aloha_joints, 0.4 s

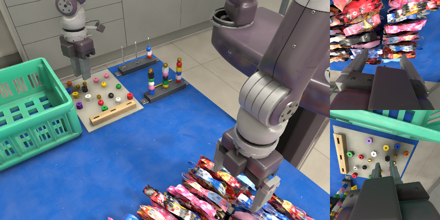R joints 28 43 22 77 7 36 -58, 484 -399 79, 8 4 -100, 41 -91 -1, 26. L joints -2 18 29 114 0 19 2, 373 179 107, 0 0 -100, 0 -100 0, 94. Torso joints 768. Base. Camera 650 329 566, -41 -61 -68, -83 56 0
[-0.031, 0.318, 0.498, 1.989, 0.000, 0.336, 0.030, 1.00, 0.497, 0.746, 0.383, 1.345, 0.129, 0.623, -1.017, 0.28, 0.768, 0.000, 0.000, 0.000]

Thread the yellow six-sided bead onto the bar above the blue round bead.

[-0.030, 0.317, 0.499, 1.990, 0.001, 0.335, 0.030, 1.00, 0.462, 0.901, 0.347, 1.190, 0.173, 0.640, -1.109, 0.28, 0.768, 0.000, 0.000, 0.000]
